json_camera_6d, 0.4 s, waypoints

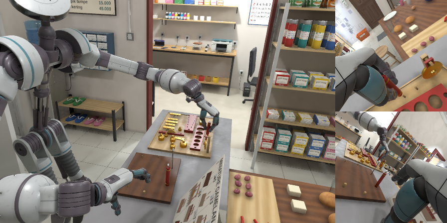R -130 292 866, 30 66 69, 60 -69 41, 119, tips 21 -14 152, 30 130 154, 6 130 154. L 235 94 1416, -3 91 41, -96 -15 25, 5, tips 20 -44 153, 34 -72 155, 9 -66 153. Base. Camera 1620, 4 -91 -41
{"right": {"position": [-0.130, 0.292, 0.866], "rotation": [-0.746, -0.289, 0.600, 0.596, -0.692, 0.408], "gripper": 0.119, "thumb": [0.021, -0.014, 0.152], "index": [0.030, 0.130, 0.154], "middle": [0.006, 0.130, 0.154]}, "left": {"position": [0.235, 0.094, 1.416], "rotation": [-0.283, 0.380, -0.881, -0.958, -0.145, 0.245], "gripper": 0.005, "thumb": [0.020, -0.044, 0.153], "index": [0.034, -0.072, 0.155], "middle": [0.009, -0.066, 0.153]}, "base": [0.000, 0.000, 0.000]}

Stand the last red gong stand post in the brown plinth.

{"right": {"position": [-0.130, 0.292, 0.866], "rotation": [-0.746, -0.289, 0.600, 0.596, -0.692, 0.408], "gripper": 0.119, "thumb": [0.021, -0.014, 0.152], "index": [0.030, 0.130, 0.154], "middle": [0.006, 0.130, 0.155]}, "left": {"position": [0.223, 0.065, 1.383], "rotation": [-0.296, 0.374, -0.879, -0.955, -0.147, 0.259], "gripper": 0.000, "thumb": [0.024, -0.055, 0.150], "index": [0.033, -0.064, 0.152], "middle": [0.009, -0.065, 0.153]}, "base": [0.000, 0.000, 0.000]}
